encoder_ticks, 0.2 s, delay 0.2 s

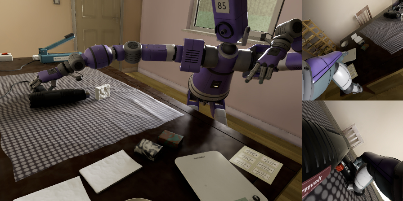R joints -45 98 59 31 96 -20 -9, 397 -892 26, -5 -50 -87, 76 -58 30, 44, tips 18 19 124, 23 79 125, 5 77 127, -10 43 55. L joints 150 45 -78 120 -86 77 -140, 470 50 214, 0 0 -100, -77 64 0, 67, tips 19 -7 124, 27 -142 99, 5 -35 72, -9 -33 67. Torso joints 219. Camera 1246 -301 430, -91 -6 -41, -11 99 9
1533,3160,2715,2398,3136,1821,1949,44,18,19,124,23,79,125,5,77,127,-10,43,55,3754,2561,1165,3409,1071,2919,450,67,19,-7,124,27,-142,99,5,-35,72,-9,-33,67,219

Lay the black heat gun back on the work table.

1544,3161,2697,2409,3085,1824,2001,47,18,18,124,22,81,125,5,79,127,-10,43,55,3755,2561,1165,3409,1071,2919,450,67,19,-6,124,26,-143,97,5,-35,73,-10,-33,67,219
